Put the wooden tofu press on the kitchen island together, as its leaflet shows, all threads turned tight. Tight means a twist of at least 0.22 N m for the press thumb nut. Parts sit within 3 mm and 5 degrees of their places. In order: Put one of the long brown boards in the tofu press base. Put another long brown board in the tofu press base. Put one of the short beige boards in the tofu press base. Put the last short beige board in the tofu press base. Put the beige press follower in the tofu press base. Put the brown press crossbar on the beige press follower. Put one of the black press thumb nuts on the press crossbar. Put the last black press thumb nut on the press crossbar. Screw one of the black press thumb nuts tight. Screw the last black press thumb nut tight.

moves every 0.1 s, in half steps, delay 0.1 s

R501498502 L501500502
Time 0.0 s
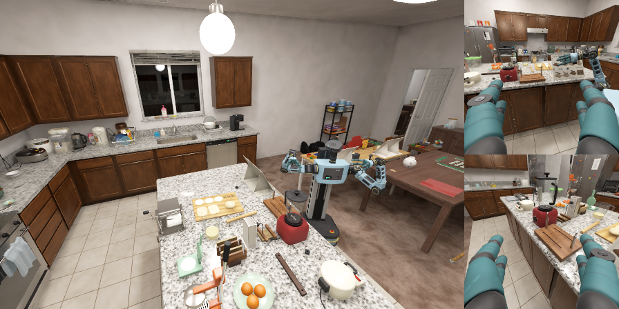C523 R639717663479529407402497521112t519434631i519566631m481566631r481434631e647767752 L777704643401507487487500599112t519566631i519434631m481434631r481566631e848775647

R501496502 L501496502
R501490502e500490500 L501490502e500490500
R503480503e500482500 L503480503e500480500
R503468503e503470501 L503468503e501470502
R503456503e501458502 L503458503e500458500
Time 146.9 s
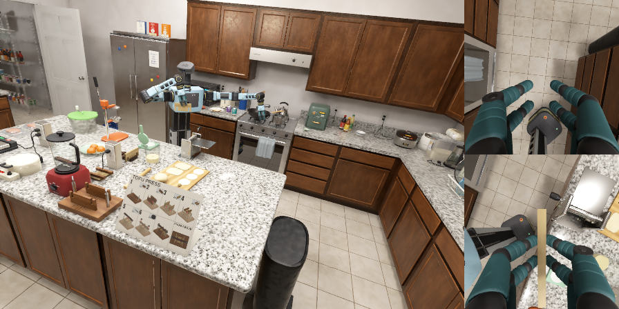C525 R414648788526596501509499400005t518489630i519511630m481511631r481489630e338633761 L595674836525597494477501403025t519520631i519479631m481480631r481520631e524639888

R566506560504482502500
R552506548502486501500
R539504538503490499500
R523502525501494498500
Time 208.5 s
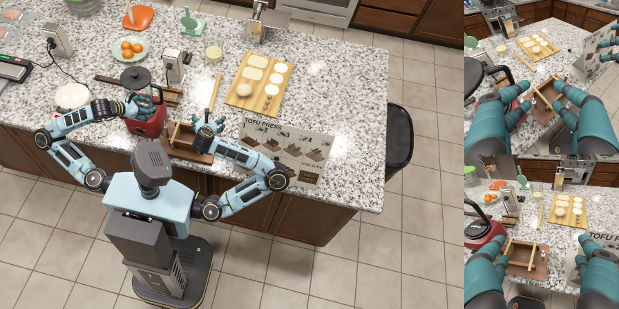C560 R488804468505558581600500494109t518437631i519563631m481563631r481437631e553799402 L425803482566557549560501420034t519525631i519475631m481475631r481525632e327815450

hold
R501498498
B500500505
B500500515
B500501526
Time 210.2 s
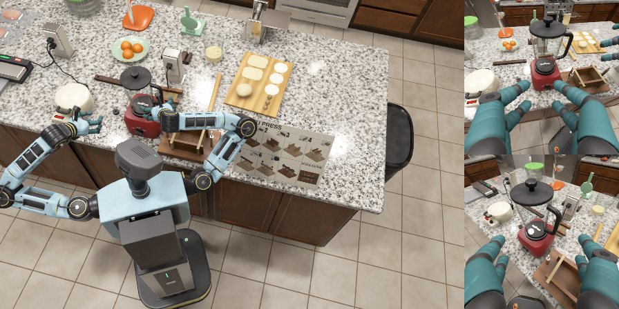C560 R431803483462558572589500547109t518437631i519563631m481563631r481437631e521799461 L369803463531558576593500463034t519525631i519475631m481475631r481525632e302815384

B500502571
B501502565
B501501557
B500501549
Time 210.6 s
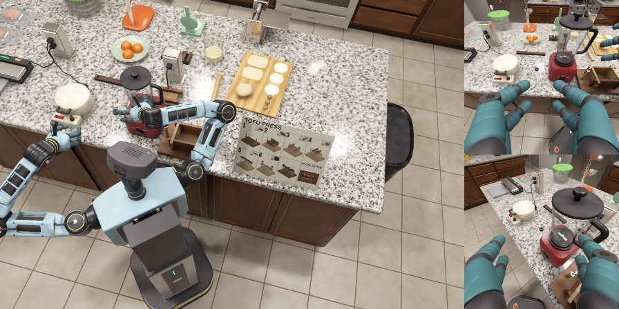C560 R407803480447558562577500564109t518437631i519563631m481563631r481437631e500799478 L351803448514557581599500483034t519525631i519475631m481475631r481525632e303815356

B500501541
B500501531
B500501521
R503500499 B500501510
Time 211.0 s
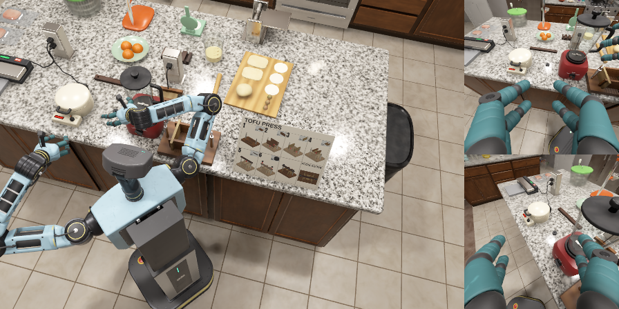C560 R394803477440558555568500573109t518437631i519563631m481563631r481437631e486799486 L343803437504557582600500496034t519525631i519475631m481475631r481525632e306815340

hold
hold
hold
hold
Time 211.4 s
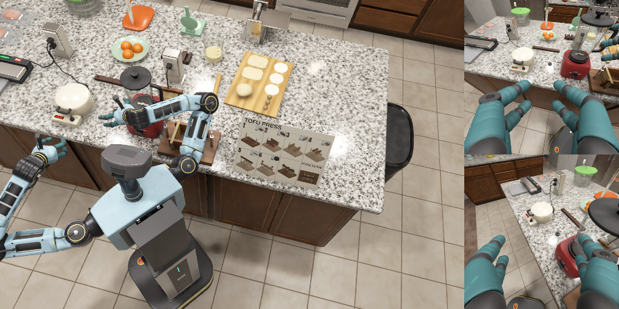C560 R392803476439558554566500575109t518437631i519563631m481563631r481437631e484799487 L342803436502558582600500498034t519525631i519475631m481475631r481525632e307815338

hold
hold
Re489510507
Re474524519
Re457538527
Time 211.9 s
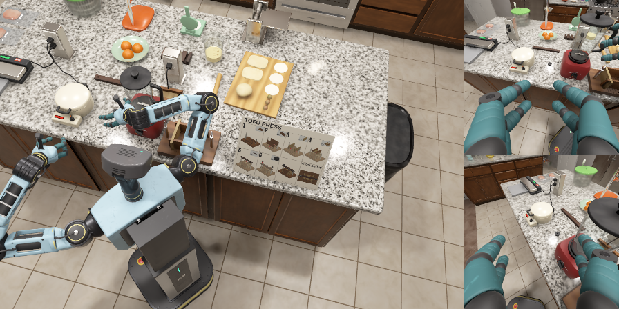C560 R392803476439558554567500575109t518437631i519563631m481563631r481437631e484799487 L342803436502557582600500498034t519525631i519475631m481475631r481525632e307815338

Re449544529
Re442548528
Re443546523
hold
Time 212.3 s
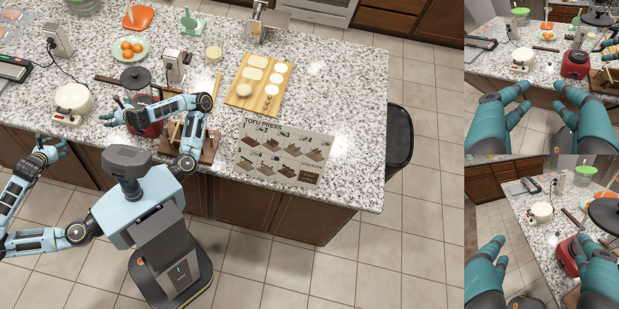C560 R392803476439558554566500575109t518437631i519563631m481563631r481437631e476806492 L342803436502558582600500498034t519525631i519475631m481475631r481525632e307815338

hold
hold
hold
hold
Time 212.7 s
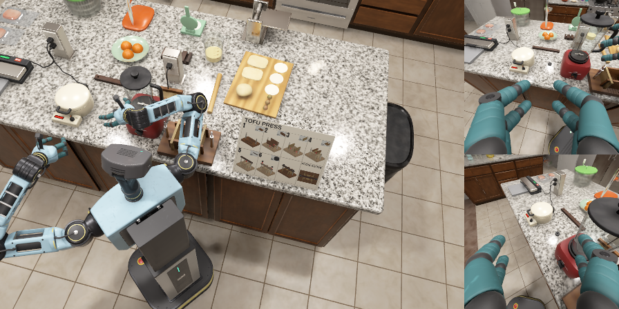C560 R392803476439558554566500575109t518437631i519563631m481563631r481437631e472810493 L342803436502557582600500498034t519525631i519475631m481475631r481525632e307815338

hold
R510488511500498500500
R519476526500496500500e539498494
R529462544499494497500e556500493
R538452557499492497500
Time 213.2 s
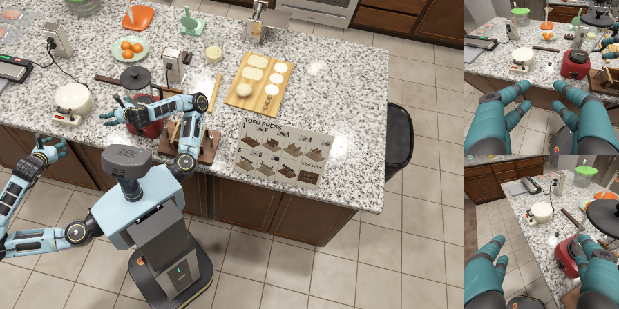C560 R393802477438558554566500575109t518437631i519563631m481563631r481437631e474810493 L341803436502557582600500498034t519525631i519475631m481475631r481525632e307815338

R546442569499490497500
R551434580499488497500
R556426587499486497500
R560422592500486496500
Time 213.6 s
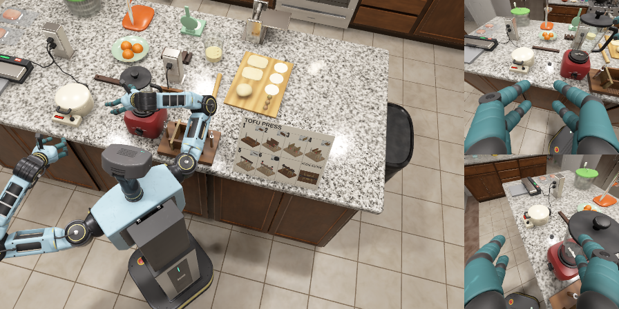C560 R400793488437560550562500579109t518437631i519563631m481563631r481437631e483811492 L342803436502557582600500498034t519525631i519475631m481475631r481525632e307815338

R561420595500486496500
R561418598500486496500
R561420598500486496500
R560422599500486496500e492462490
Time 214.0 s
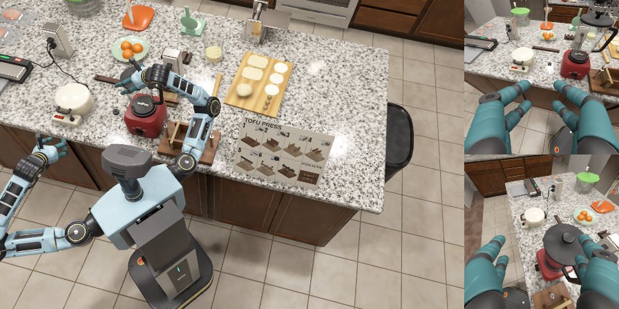C560 R409780504434562543554499584109t518437631i519563631m481563631r481437631e486810490 L342803436502557582600500498034t519525631i519475631m481475631r481525632e307815338

R563432603500486496500e491456487
R567442608500486496500
R568462614500486496500
R567488615500484496500
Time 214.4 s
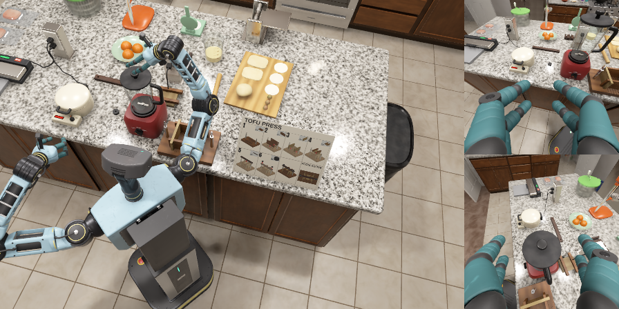C560 R420768521432564536546498589109t518437631i519563631m481563631r481437631e484803489 L342803436502557582600500498034t519525631i519475631m481475631r481525632e307815338

R560524611500484496500
R554556605500486496500
R545586590500488496500
R537606576499490497500
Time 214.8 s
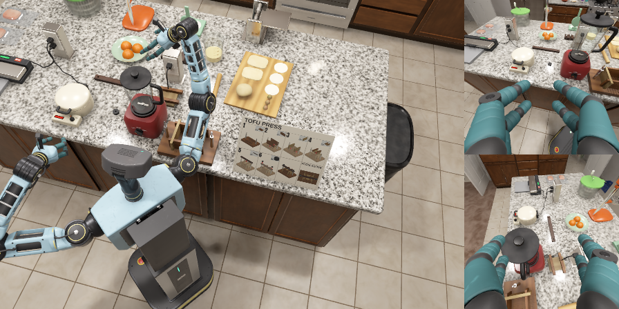C560 R430770540430566528536499593109t518437631i519563631m481563631r481437631e481799488 L342803436502557582600500498034t519525631i519475631m481475631r481525632e307815338

R528620560499492497500
R521626549499492497500
R514632537
R511634531498494499500
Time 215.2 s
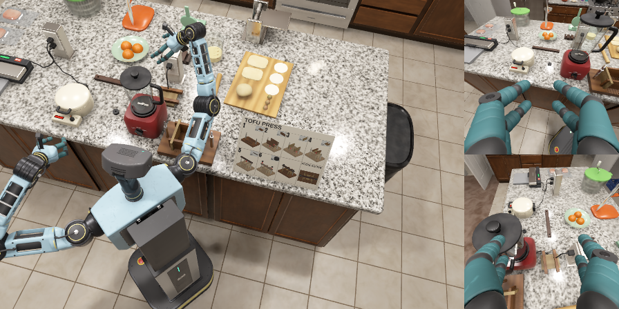C560 R435789552430567524531498595109t518437631i519563631m481563631r481437631e486810490 L342803436502558582600500498034t519525631i519475631m481475631r481525632e307815338

R508636524498494499500
R508636521498494499500
R506636520498494499500
R504636519
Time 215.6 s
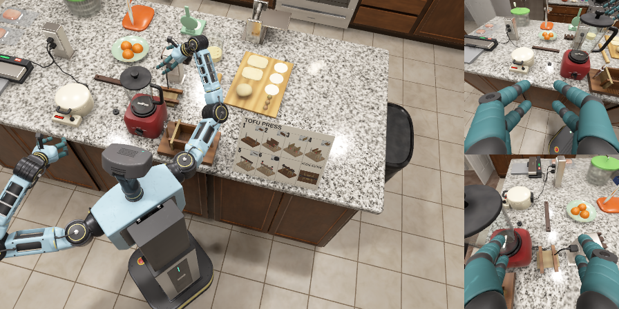C560 R436811557429568521527499596109t518437631i519563631m481563631r481437631e495822489 L342803436502558582600500498034t519525631i519475631m481475631r481525632e307815338

R505638518500494500500
R505638518500494500500
R505634518
R504628519498496499500
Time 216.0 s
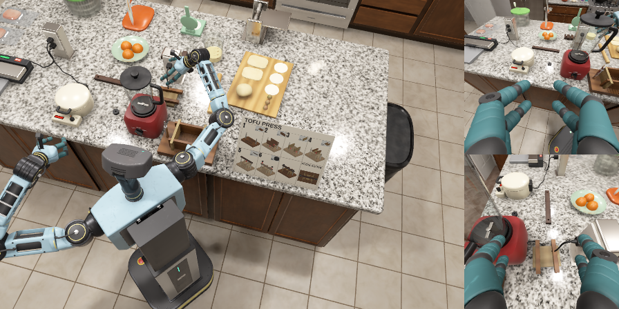C560 R437834561429568518524499597109t518437631i519563631m481563631r481437631e502828485 L342803436502558582600500498034t519525631i519475631m481475631r481525632e307815338

R505618518498496499500
R505606515
R504588512500498500500
R502572508500498500500
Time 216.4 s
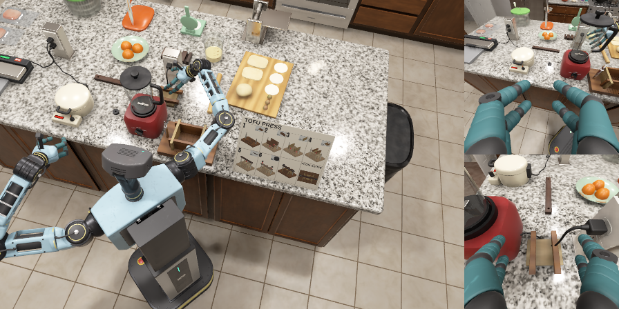C560 R438855564428568516522500598109t518437631i519563631m481563631r481437631e503832484 L342803436502558582600500498034t519525631i519475631m481475631r481525632e307815338

R501554506
R502538504
R502522501
hold
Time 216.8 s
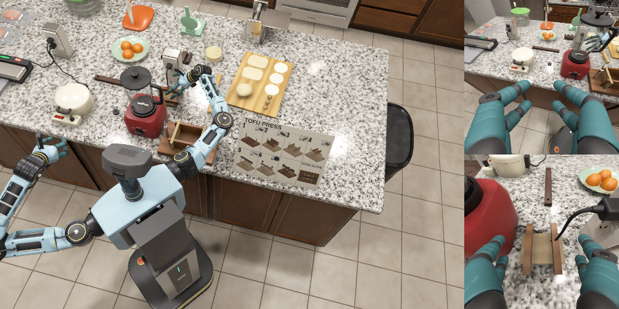C560 R438866566428568515521500598109t518437631i519563631m481563631r481437631e502835485 L342803436502558582600500498034t519525631i519475631m481475631r481525632e307815338

hold
hold
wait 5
R496496495
hold
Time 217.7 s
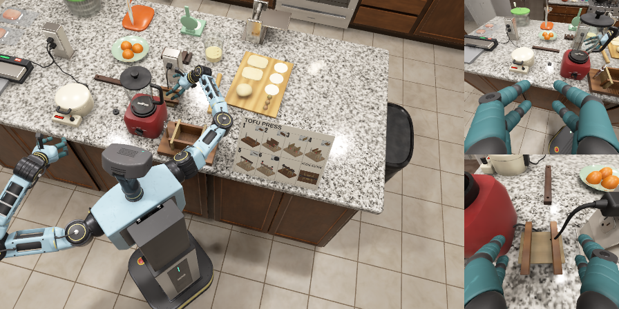C560 R438867566428568515521500598109t518437631i519563631m481563631r481437631e502835485 L342803436502558582600500498034t519525631i519475631m481475631r481525632e307815338

hold
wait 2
R500498496500498500500
Re501484503
R499498497
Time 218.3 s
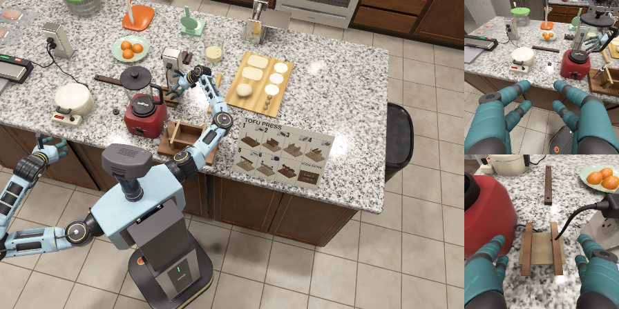C560 R438867566428568515520500598109t518437631i519563631m481563631r481437631e502835485 L342803436502558582600500498034t519525631i519475631m481475631r481525632e307815338

Re502476501
Re503474499
Re503472499
hold
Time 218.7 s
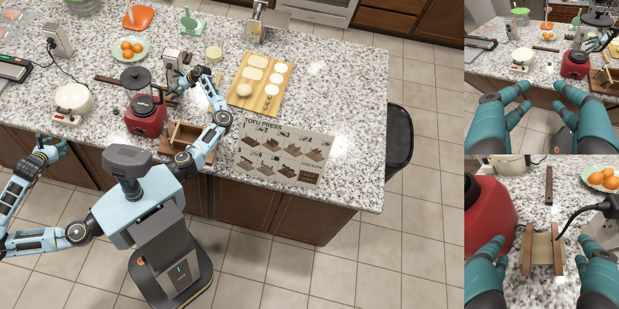C560 R438867566428568515520500598109t518437631i519563631m481563631r481437631e502832485 L342803436502558582600500498034t519525631i519475631m481475631r481525632e307815338

Re500474500 Le500500500
hold
hold
hold
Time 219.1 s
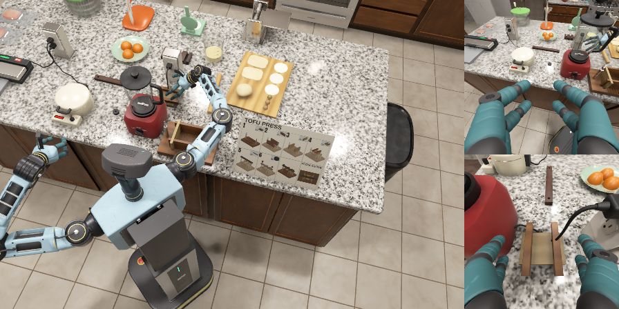C560 R438867566428568515520500598109t518437631i519563631m481563631r481437631e502828485 L342803436502558582600500498034t519525631i519475631m481475631r481525632e307815338

hold
hold
R486512500
R469528504
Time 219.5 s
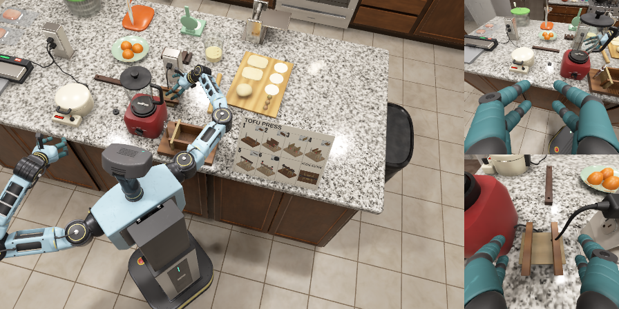C560 R438867566428568515520500598109t518437631i519563631m481563631r481437631e502828485 L342803436502558582600500498034t519525631i519475631m481475631r481525632e307815338

R451546507
R444556510501502498500
R454558506
R467552503e475508513
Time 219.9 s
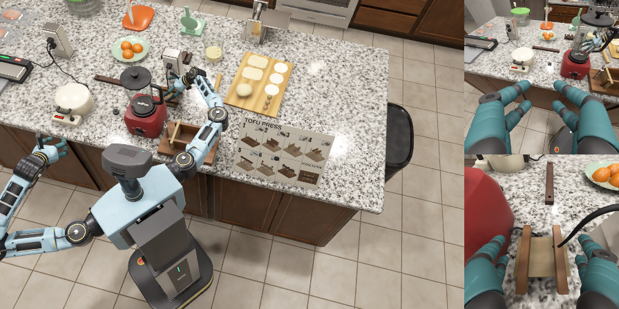C560 R430874567428568515520500598109t518437631i519563631m481563631r481437631e498829488 L342803436502558582600500498034t519525631i519475631m481475631r481525632e307815338

R486534500
hold
R499504497
Rt500506500i500494500m500494500r500505500
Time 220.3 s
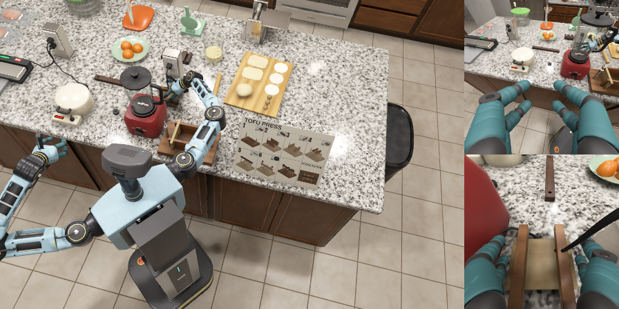C560 R427880568429568515521500598109t518437631i519563631m481563631r481437631e495830489 L342803436502558582600500498034t519525631i519475631m481475631r481525632e307815338

Rt500512500i500488500m500488500r500511500
Rt500512500m500488500r500511500
Rt500505500i500491500m500491500r500510500
Rt500503500i500496500m500496500r500503500
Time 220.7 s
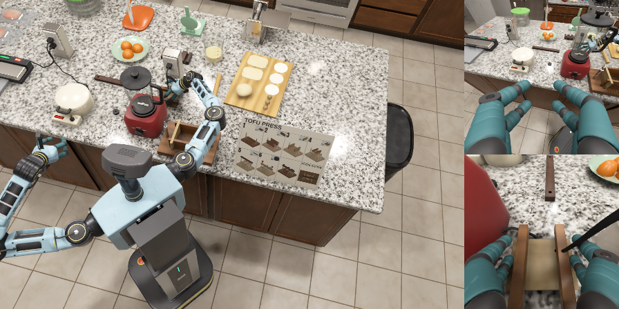C560 R427880568429568515521500598087t518449631i519553631m481553631r481447632e495830489 L342803436502558582600500498034t519525631i519475631m481475631r481525632e307815338

Rt500501500i500501500m500500499r500500499
Rt500506501i500493501m500492501r500507501
Rt500512501i500483501m500481501r500518501
Rt500517500i500474499m500473500r500526500
Rt500496500i500504499m500498500r500502500
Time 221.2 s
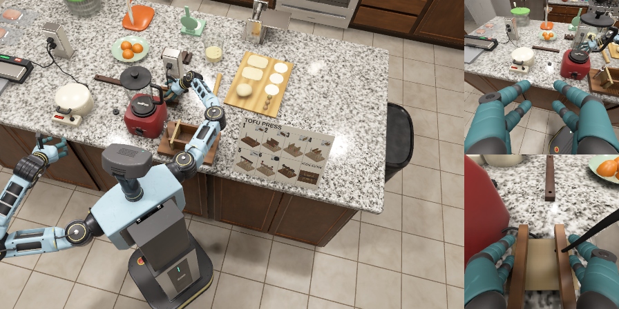C560 R427880568429568515521500598074t518455632i519545632m481551631r481449631e495830489 L342803436502558582600500498034t519525631i519475631m481475631r481525632e307815338

Rt500490499r500502499
Rt500489499
Rm500496500
R499494497r500504500
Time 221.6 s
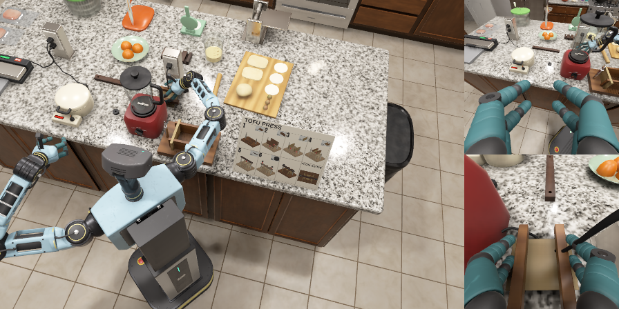C560 R427880568429569515521500598078t518452631i519546632m481552631r481449631e495830489 L342803436502558582600500498034t519525631i519475631m481475631r481525632e307815338

R502490497m500495500
R505480496r500505501
R508468495m500495500r500506501
R521454492m500494501
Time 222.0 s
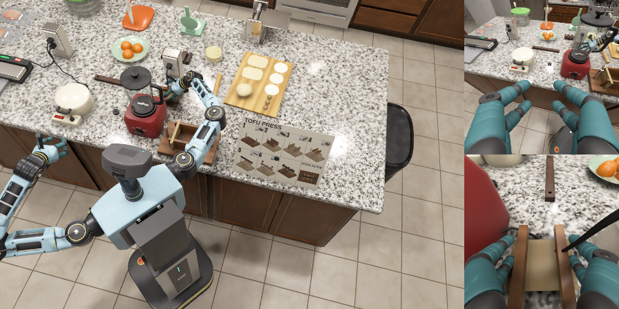C560 R427880568429569515521500598081t518451631i519549631m481551631r481448630e495830489 L342803436502558582600500498034t519525631i519475631m481475631r481525632e307815338

R532446490r500507501
R541446488m500493501
R541450488r500507501
R530464490
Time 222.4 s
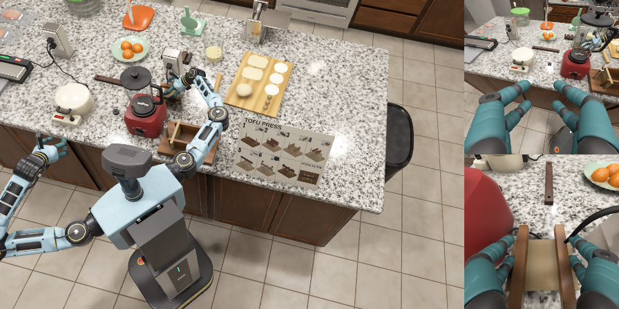C560 R432872567429568516521499598081t518451631i519549631m481551631r481449631e499828487 L342803436502558582600500498034t519525631i519475631m481475631r481525632e307815338

Rm500492501r500508501
hold
Rm500491501r500509501
hold
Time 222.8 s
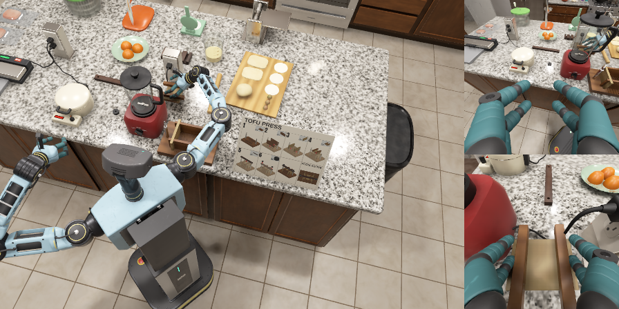C560 R435868566429568515521500598081t518451631i519549631m481551631r481449631e501827486 L342803436502558582600500498034t519525631i519475631m481475631r481525632e307815338

hold
Rm500490501r500510501 L500496496
Re496492502 L500492496e499492502
R501498498m500489501e496486502 L499482497e499482502
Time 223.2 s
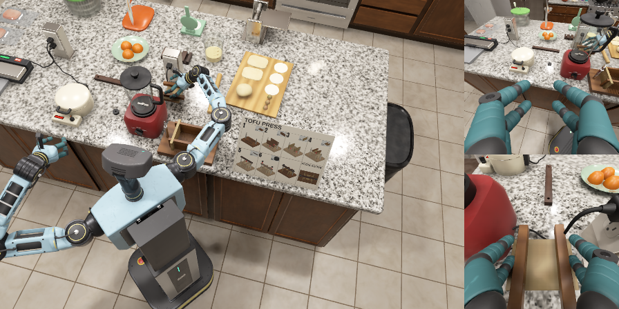C560 R435868566429568515521500598081t518451631i519549631m481551631r481449631e501827486 L342803436502558582600500498034t519525631i519475631m481475631r481525632e307815338

Rr500511501e496476502 L499472497e500472500
R500500496e495472504 L500464496e500464500
Rm500488501e495466504 L500456496e500458500
R500498496500500500500r500512501e493464503 L500452496e500454500
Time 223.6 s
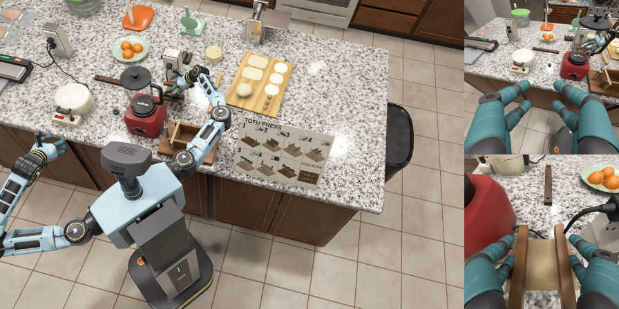C560 R436868566429568515521500598081t518451631i519549631m481551631r481449631e501824486 L342799436502558582600500498034t519525631i519475631m481475631r481525632e307811338

Re492464505 L500452496e499454502
Re490464505 L500452496e500452500
Rm500487501r500513501e490466505 L499456497e500456500
R500496496e492470505 L498462496e500462500
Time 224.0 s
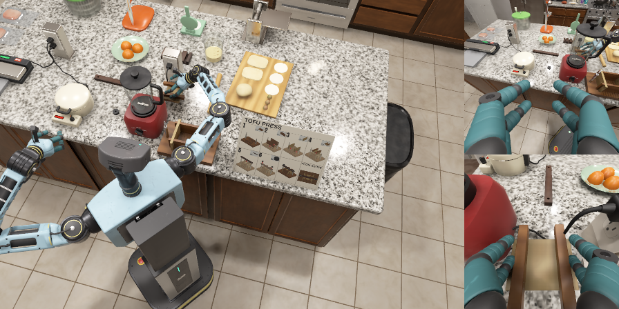C560 R436868566428568515521500598081t518451631i519549631m481551631r481449631e500818486 L342791436502558582600500498034t519525631i519475631m481475631r481525632e307803338

Re493478503 L499470494e500472500
Rm500486501 L500480496e499482502
Rr500514500 L500490496
hold
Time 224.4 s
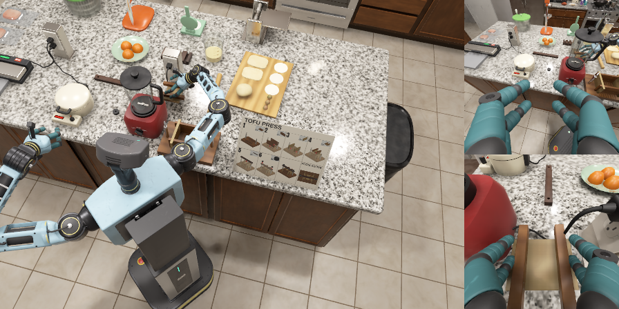C560 R436868566428568515521500598081t518451631i519549631m481551631r481449631e500814487 L342786436502558582600500498034t519525631i519475631m481475631r481525632e307798338

Rr500515500
Rm500485500
hold
Rm500484500r500515501
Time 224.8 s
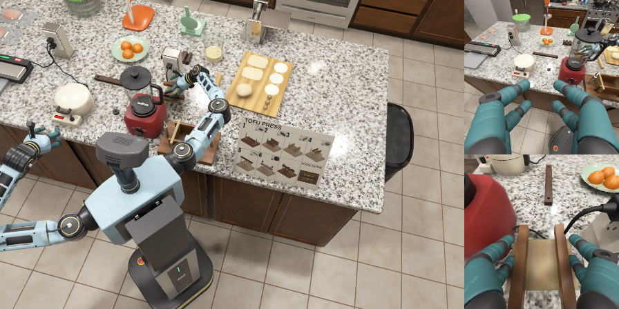C560 R436868566429568515521500598081t518451631i519549631m481551631r481450631e500814487 L342785436502558582600500498034t519525631i519475631m481475631r481525632e307798338

R502494497
R517490492r500516501
R535484486
R555476480m500484501
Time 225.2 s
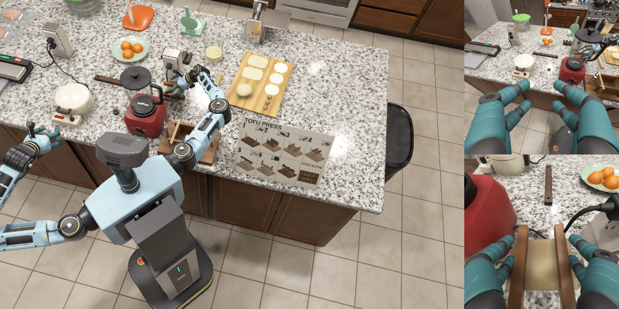C560 R437867566429568515521500598081t518451631i519549631m481550631r481449631e500814486 L342785436502558582600500498034t519525631i519475631m481475631r481525632e307798338

R568466474r500517501
R571446474500502500500m500483501
R564424477500506500500r500518501
R541402483499512502500
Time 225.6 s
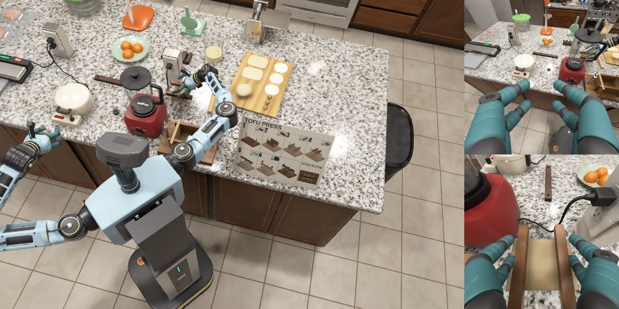C560 R448861563429568516522499598081t518451631i519549631m481550631r481449631e507812481 L342785436502558582600500498034t519525631i519475631m481475631r481525632e307798338

R516388489500518500500m500482500r500518500
R496380495500520500500
R485376498500522500500r500518500
R481376500500522500500m500481500r500519500
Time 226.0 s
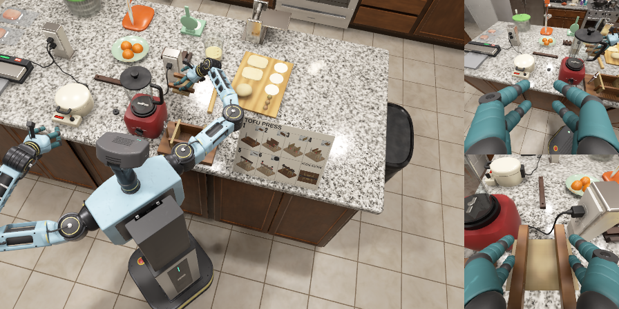C560 R450841561431568524533500595081t518451631i519549631m481550631r481450631e513810476 L342785436502558582600500498034t519525631i519475631m481475631r481525632e307798338

R481376500500522500500
R481380500500520500500
R483386501500520500500
R484398499502518501500m500480500
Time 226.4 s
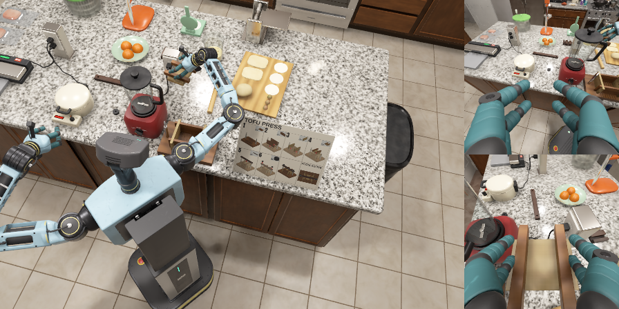C560 R448824562434569531543500590081t518451631i519549631m481550631r481450631e513808477 L342785436502558582600500498034t519525631i519475631m481475631r481525632e307798338

R486410500502516501500r500520500
R487428499502512501500
R491444499500510500500
R495464497m500479500
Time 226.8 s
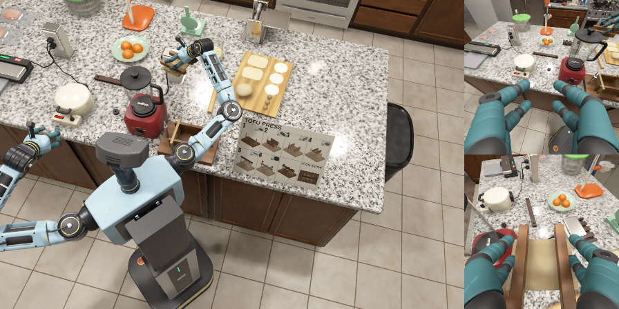C560 R446810563437568537550500586081t518451631i519549631m481550631r481450631e510806479 L342785436502558582600500498034t519525631i519475631m481475631r481525632e307798338

Rr500521500
hold
hold
Rm500478500
